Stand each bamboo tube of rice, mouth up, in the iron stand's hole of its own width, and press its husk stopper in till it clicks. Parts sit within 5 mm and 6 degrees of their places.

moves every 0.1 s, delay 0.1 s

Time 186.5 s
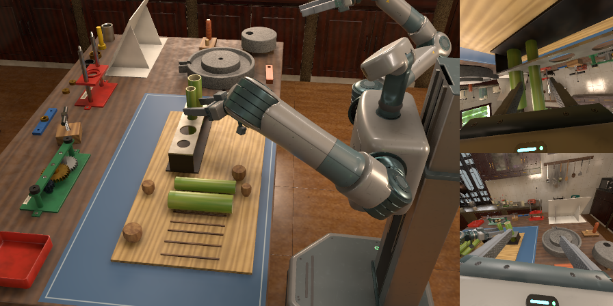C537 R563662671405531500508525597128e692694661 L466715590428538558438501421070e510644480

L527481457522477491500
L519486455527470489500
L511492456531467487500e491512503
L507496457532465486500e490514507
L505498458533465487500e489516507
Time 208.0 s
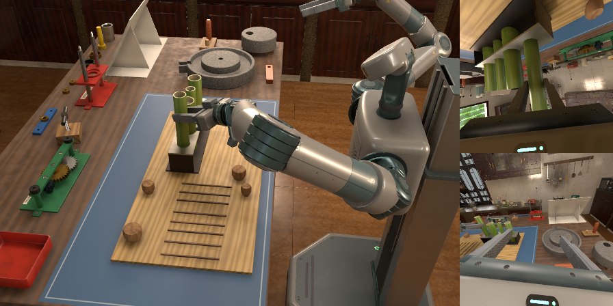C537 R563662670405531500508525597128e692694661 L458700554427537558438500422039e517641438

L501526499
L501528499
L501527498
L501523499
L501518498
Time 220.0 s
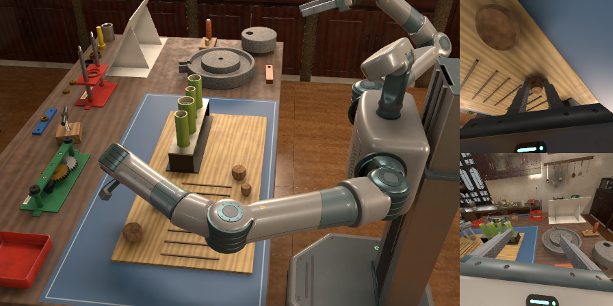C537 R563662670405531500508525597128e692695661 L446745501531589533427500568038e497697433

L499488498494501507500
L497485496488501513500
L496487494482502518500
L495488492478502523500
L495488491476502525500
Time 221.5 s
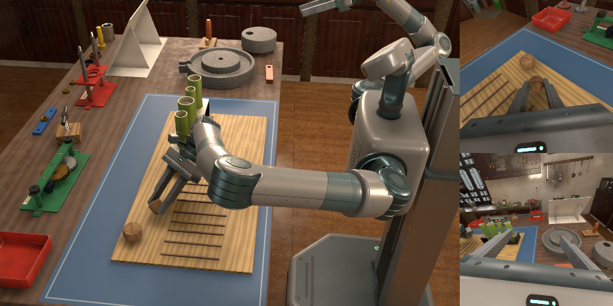C537 R563662670405531500508525597128e692694661 L443739489443566451434499575038e500671441

L499509496486501515500e492506528
L500512498492501509500e493510519
L501510498496500504500
L501505499
hold
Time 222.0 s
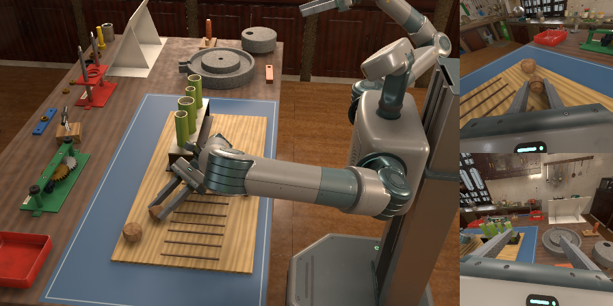C537 R563662670405531500508525597128e692694661 L443743488432545442435500576038e497673452

hold
hold
L501499499500500500526
hold
hold
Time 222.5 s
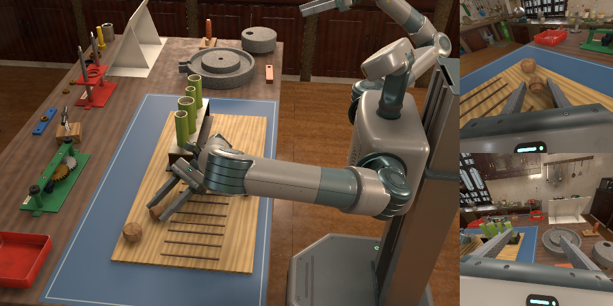C537 R563662670405531500508525597128e692694661 L442743488433545442435500576064e496673453

hold
hold
hold
L498496497503500497500
L495492495507500493500
L495492494514500485500
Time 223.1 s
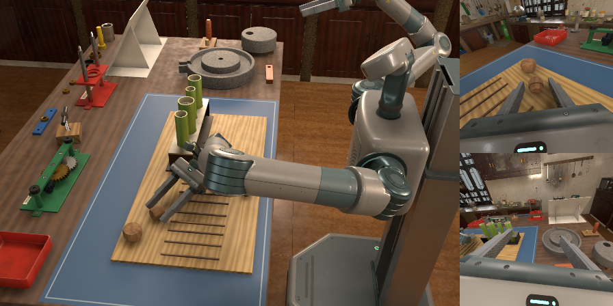C537 R563662671405531500508525597128e692694661 L442743488433547442435500576064e496673452

L497494495519500479500
L499496497523500474500
L500496499525501472500
L501496500527501471500
L501495501527500471500
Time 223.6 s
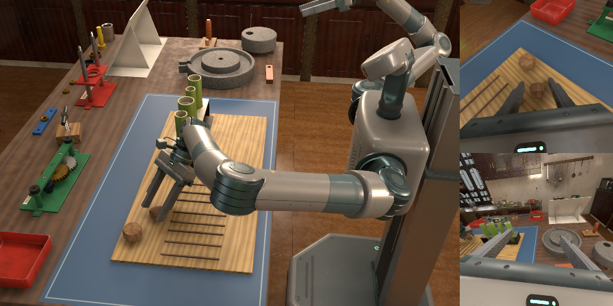C537 R563662670405531500508525597128e692695661 L441741486456581461435500576064e501671436

L502493501527500471500
L502492501527500471500
L502491501527500471500
L502490501526500471500
L502489500525501471500
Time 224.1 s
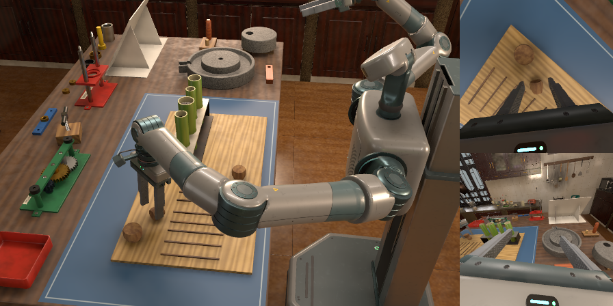C537 R563662670405531500508525597128e692695661 L441738487498600499434500575064e502677428

L501488500524501473500
L499488498520500478500
L497488496514500485500
L498491496508500492500
hold
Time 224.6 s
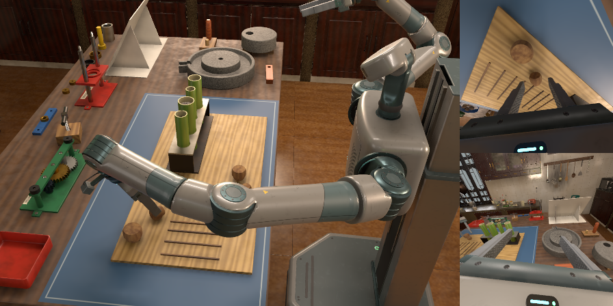C537 R563662670405531500508525597128e692695661 L440733486531591528434499576064e497685435

L501498499501500499500
hold
hold
hold
L503512501499499500500
L506525503
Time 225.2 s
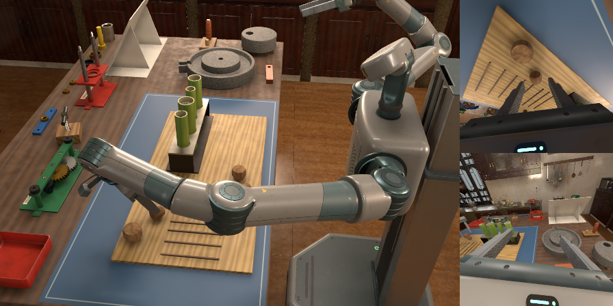C537 R563662670405531500508525597128e692695661 L440732486533590529435499576064e497686437

L507533504
L506531504
L504520502
hold
hold
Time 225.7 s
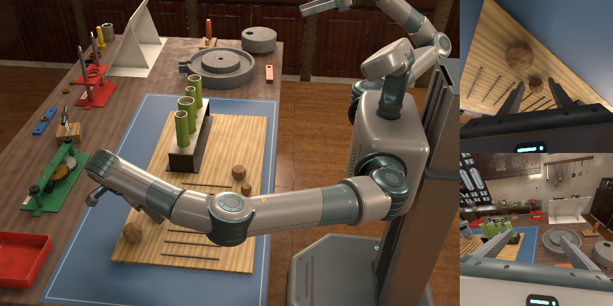C537 R563662670405531500508525597128e692695661 L442743488533590529434500575064e497692433

hold
L501499500500500500460
L501499500500500500460
L501499500500500500460
L501499499500500500490
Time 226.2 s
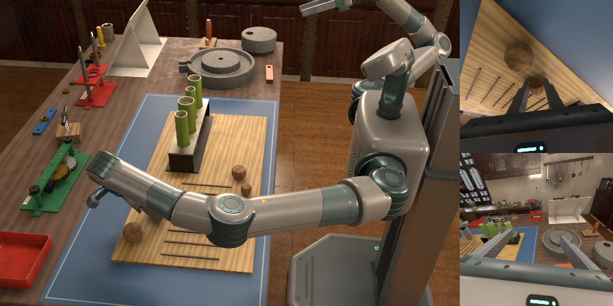C537 R563662670405531500508525597128e692695661 L443744488533590529434500575038e497692433

L501499499500500500490
L501499499500500500490
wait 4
L501490499
L501479500500500501500
L501461503499503506500
L501449508499508513500e509465497
L502444516498514524500e514459488
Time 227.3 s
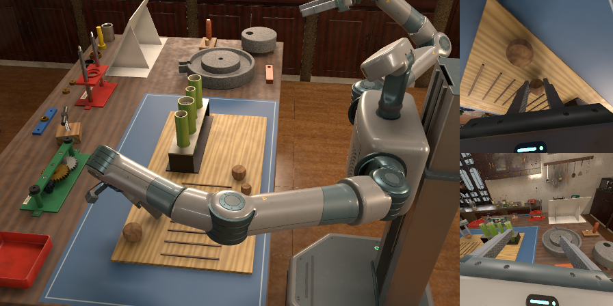C537 R563662670405531500508525597128e692695661 L443740488532590529434500575038e497689433

L503446524497519533500
L505451531497523538500
L505454536497524540500
L506457540497525540500
L507458542497525541500
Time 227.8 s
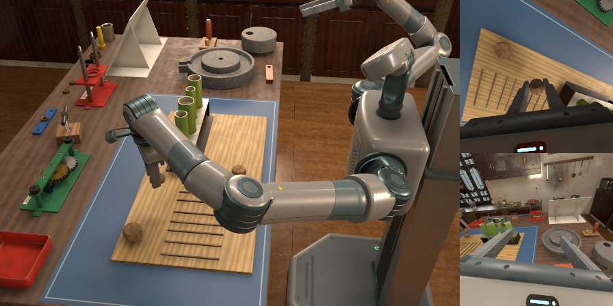C537 R563662670405531500508525597128e692695661 L443718497498598520459481589038e505672426

L508459545497525541500
L510460547497525541500
L511462549497525540500
L512463551497525540500
L514465555497524540500e500495504
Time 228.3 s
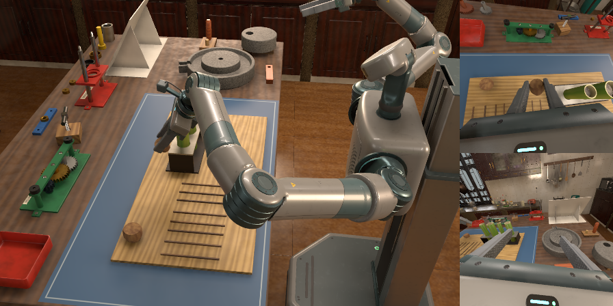C537 R563662670405531500508525597128e692694661 L447699519445579526514478596038e510665422

L517467558498523538500e496497511
L521474562498519530500e491495523
L523483561499513521500e487494535
L520497551500507511500e486495537
L515507537500503505500
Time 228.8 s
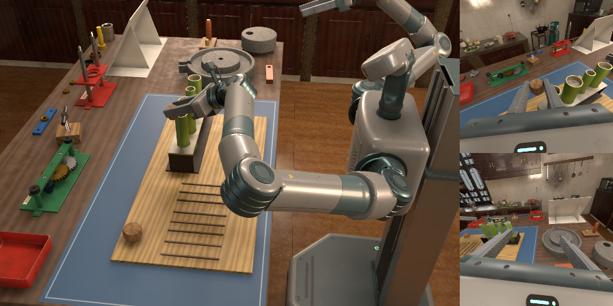C537 R563661670405531500508525597128e692694661 L453687542424549543548496588038e507662430

L508509519
hold
hold
hold
hold
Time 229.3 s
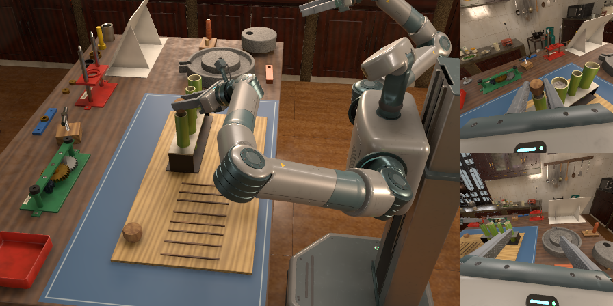C537 R563662670405531500508525597128e692694661 L458689554423544547552500586038e504662438

L501502499500500498500
L501505499500500497500
L501507499
L501508499
L501510499
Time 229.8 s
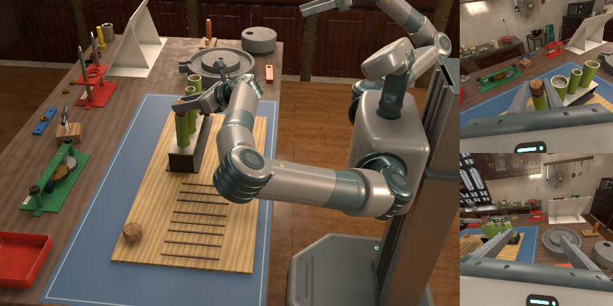C537 R563662670405531500508525597128e692694661 L458691554424546547552499586038e504663438

L501512499
L500513499
L500512499
L501510499
L500513499499500499500
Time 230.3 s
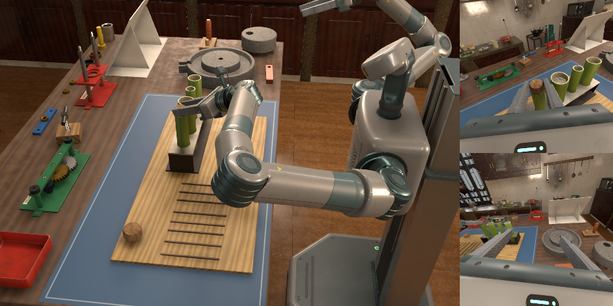C537 R563661670405531500508525597128e692694661 L458695554424545547552499586038e503666438

L500513499
hold
L500511499
L500509499e501497501
L500506499
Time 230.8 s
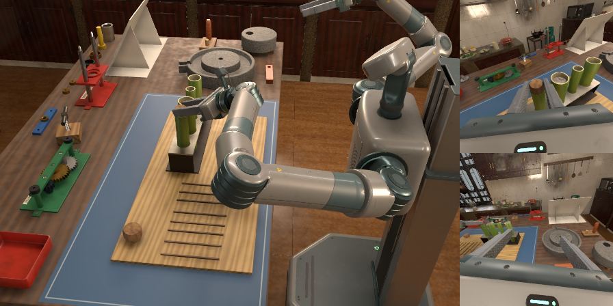C537 R564662670405531500508525597128e692694661 L458695554423543547552499586038e502667438

L500503499
hold
L500502499
hold
hold
L501506499
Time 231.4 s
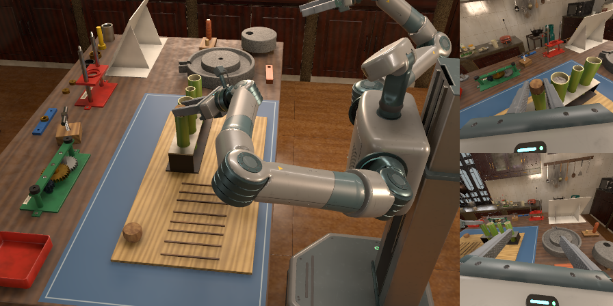C537 R563662670405531500508525597128e692694661 L458695554424545547552499586038e503665438

L501509499
L501512499
L500514499
L500516499
L500518499
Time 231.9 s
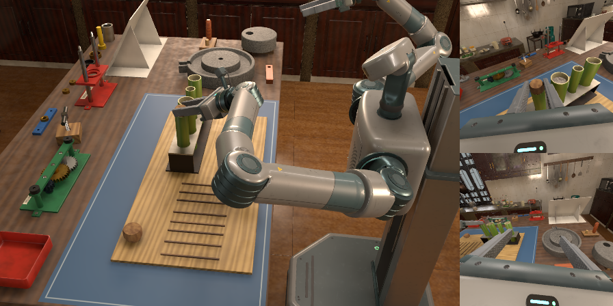C537 R564661670405531500508525597128e692694661 L458695554423543547552499586038e502666438

hold
hold
hold
L500517499
L500519499
L500521499
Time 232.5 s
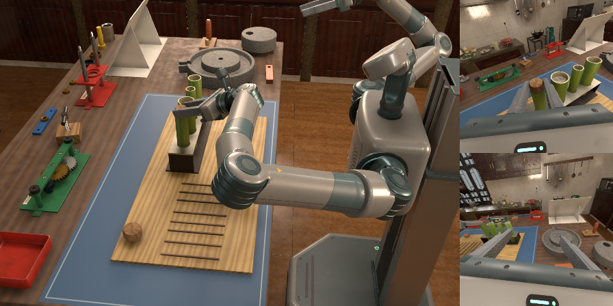C537 R564661670405531500508525597128e692694661 L458696554423542547552499586038e502667438

L500523499
hold
hold
hold
L499517499
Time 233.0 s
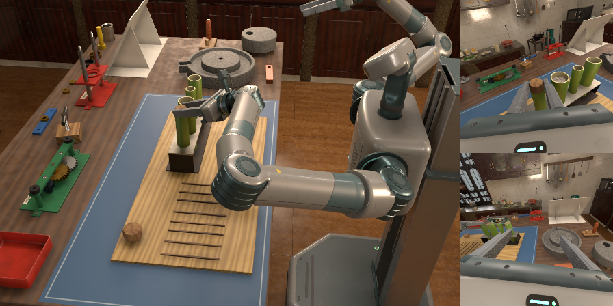C537 R564661670405531500508525597128e692694661 L458696554422541547552500586037e502668438

L499511499e502494502
L499506499
L500502499
L500501499
hold
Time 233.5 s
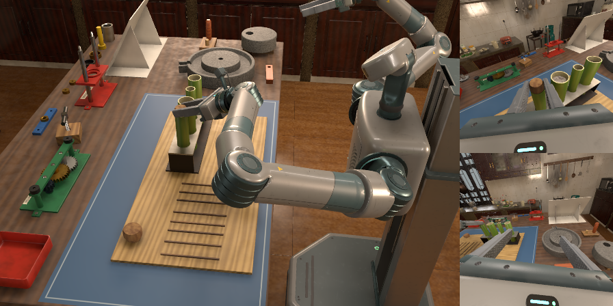C537 R563662670405531500508525597128e692694661 L458696554424544547552499585037e503666438

hold
hold
L501499499500500499512
L501498499499500498500
L501496499497500494500
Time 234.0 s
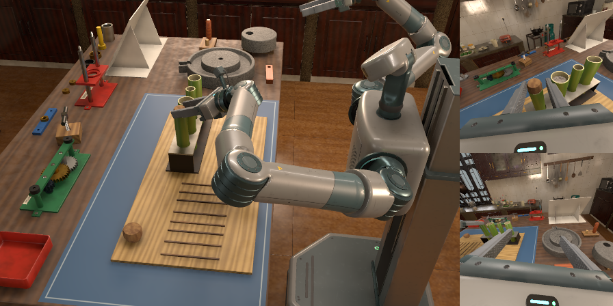C537 R563661670405531500508525597128e692694661 L458696554424546546552499586049e503665438

L501493499493500490500
L501491499491500485500
L501489499489500482500
L501489499488500480500
L501489499488500480500
